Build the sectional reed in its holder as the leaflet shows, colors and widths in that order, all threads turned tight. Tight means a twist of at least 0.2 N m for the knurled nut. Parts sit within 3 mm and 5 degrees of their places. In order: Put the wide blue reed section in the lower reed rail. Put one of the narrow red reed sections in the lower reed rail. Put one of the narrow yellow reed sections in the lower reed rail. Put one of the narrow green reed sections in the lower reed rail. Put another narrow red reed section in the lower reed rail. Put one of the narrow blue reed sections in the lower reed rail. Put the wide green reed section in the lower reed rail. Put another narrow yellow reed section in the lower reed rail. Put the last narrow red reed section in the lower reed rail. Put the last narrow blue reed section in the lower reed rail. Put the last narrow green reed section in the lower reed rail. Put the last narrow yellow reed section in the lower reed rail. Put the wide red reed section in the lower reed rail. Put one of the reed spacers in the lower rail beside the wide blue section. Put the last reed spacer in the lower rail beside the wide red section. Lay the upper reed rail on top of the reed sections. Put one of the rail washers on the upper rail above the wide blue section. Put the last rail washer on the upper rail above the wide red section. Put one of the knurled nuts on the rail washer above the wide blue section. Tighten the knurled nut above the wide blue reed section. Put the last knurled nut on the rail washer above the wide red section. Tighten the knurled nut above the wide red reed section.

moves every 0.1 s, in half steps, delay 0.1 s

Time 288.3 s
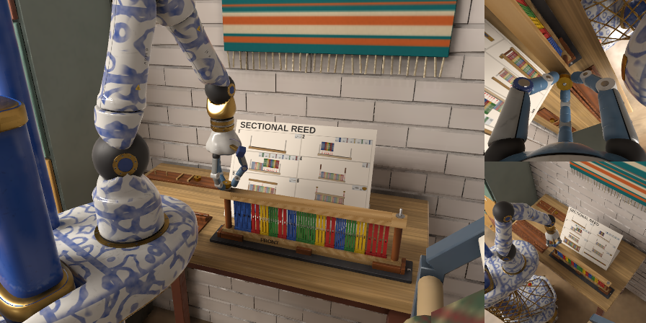C524 R485623502502600500400502501023t500480647i516510647m483510647e453498459

R500500500500526500500t500509495i489494494m511493494
R500498500500544500500
R500498500500572500500t500509496
R500498500502598499500m509492495
R500498500501608497500t500510496i489494494m511491494
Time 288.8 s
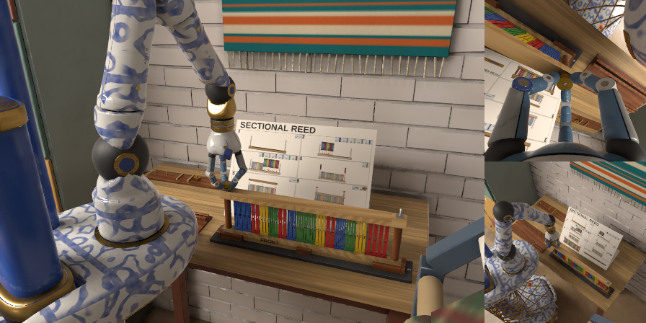C524 R485623502501600500411501546021t500482646i515509646m484510646e453499460

R500498500499610498500i488493494
R500498500502610499500
R502498499502610499500
R502498499502610499500
R500500500502610499500
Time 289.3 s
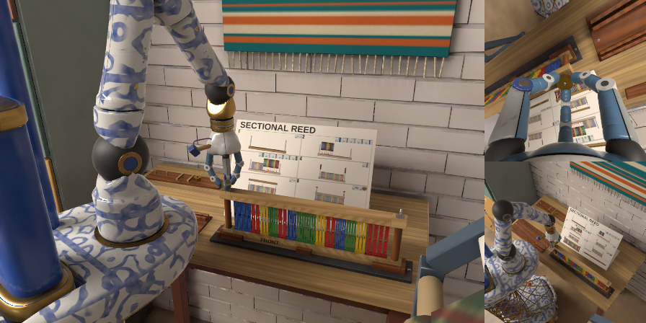C524 R485623502502600500496500600021t500482646i516509646m485510646e451498461

R500500500502610499500
R499498498502610499500i488494494m510490494
R499498498502610499500
R500500500500610500500
R500500500500610500500
